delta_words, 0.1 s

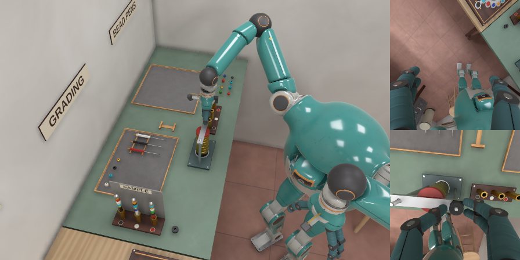R 63 1031 973, -1 100 1, 8 -1 100, 29, tips 0 -23 145, 12 23 146, -12 24 147. L 309 777 345, 0 100 0, -54 0 84, 126, tips 0 75 145, 12 -74 147, -12 -74 147. Base. Camera 1222, 1 75 66, 100 -2 0

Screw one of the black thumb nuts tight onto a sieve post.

R right 1 down 1 ccw 27 open 1t500499500i500500500m500500500 L right 0
